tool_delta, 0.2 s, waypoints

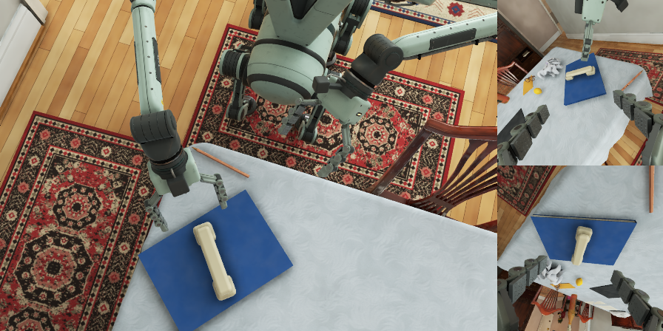R -104 875 108, 20 83 -51, 93 0 37, 116. L 113 817 228, -54 57 -61, -56 30 78, 116. Camera 1034, 1 97 24, 100 -1 0

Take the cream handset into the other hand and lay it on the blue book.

done
